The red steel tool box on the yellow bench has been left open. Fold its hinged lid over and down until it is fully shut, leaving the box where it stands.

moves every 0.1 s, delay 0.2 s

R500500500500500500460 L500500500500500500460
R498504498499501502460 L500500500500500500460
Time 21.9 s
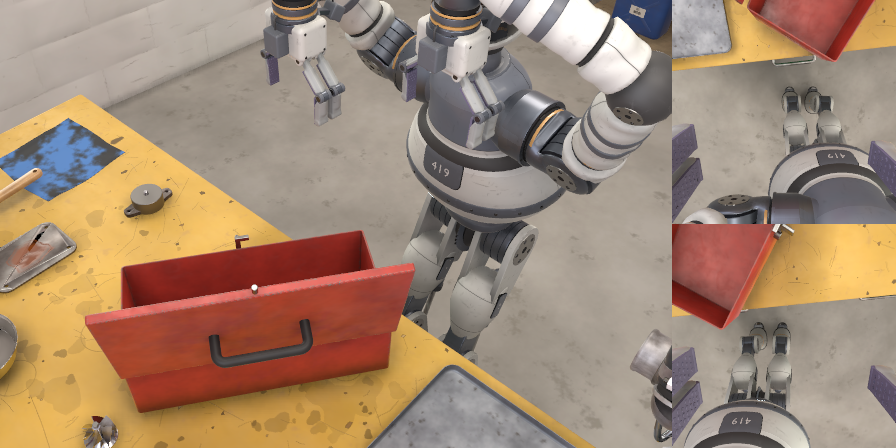C545 R485664480500600500434500575120e483629544 L536652451500600500434500575120e593627432

R496510495496502505460 L500500500500500500460
R493516491494503509500
R490521489492503512460 L500500500500500500460
R488524487491504513460e494503507 L500500500500500500465
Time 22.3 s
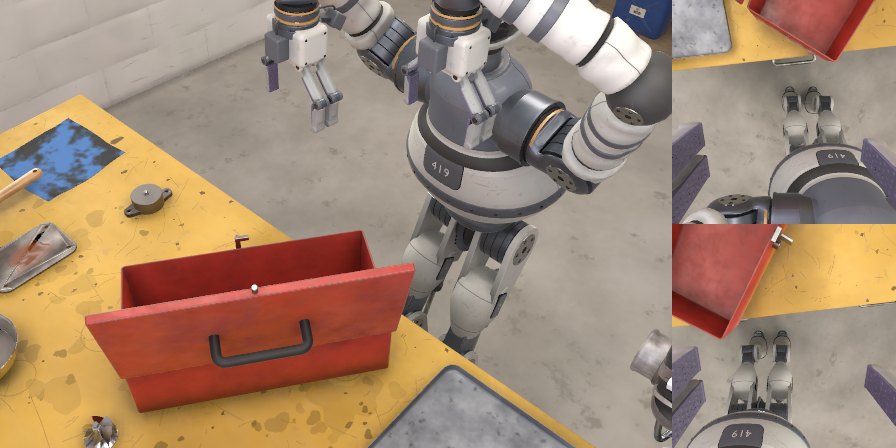C545 R484667478495600496436499577109e483629545 L536652451500600500434500575103e593627432

R488526486490504514460e489508504
R488526486490504514460e487510500
R488526486490505514460e492507497
R489524485489505515460e499501498
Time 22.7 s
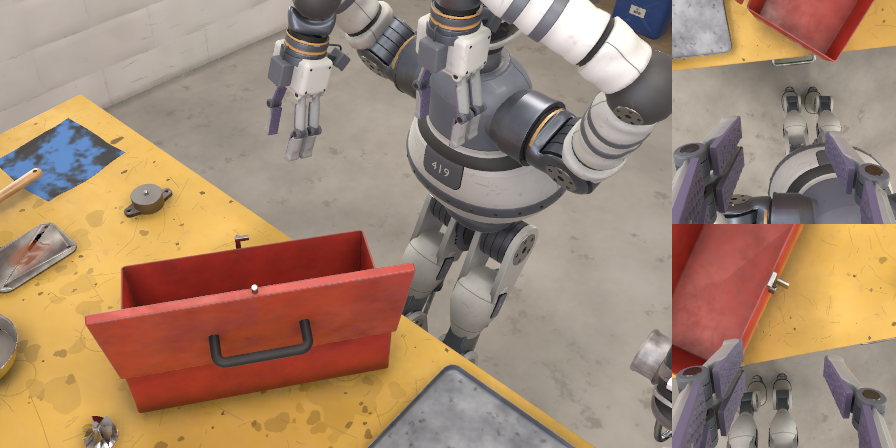C545 R479678473475595485441497581051e481630547 L536652451500600500434500575058e593627432

R489527486490504515500
R488525486490504514500
R488526487490504514500
R489524488491504514500
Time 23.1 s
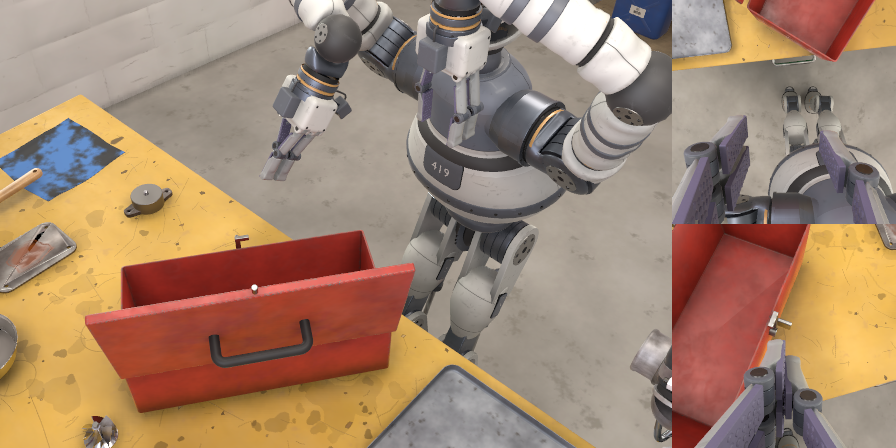C545 R474689466453584474447497585000e479631545 L536652451500600500434500575056e592627432

R490523488491504513500e507501478
R492519490493504510500
R494514492495503508500
R496508495496501505500
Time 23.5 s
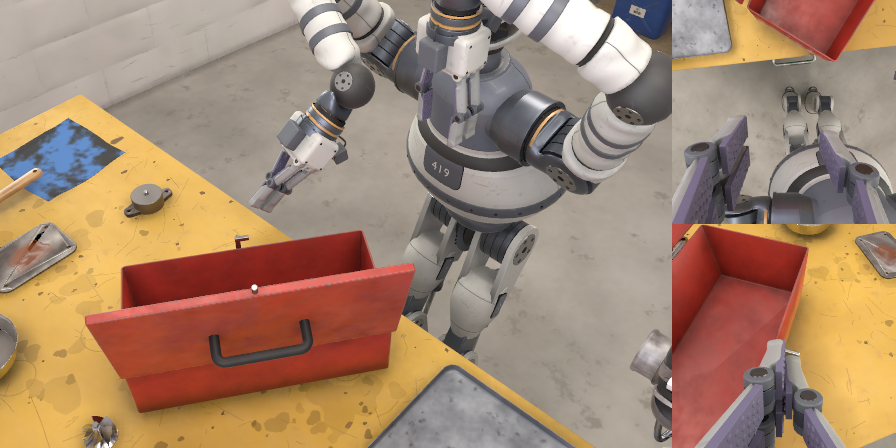C545 R470699461438571468453499588000e482631537 L536652451500600500434500575056e593627432

R498503498498500502500
hold
hold
R499500500
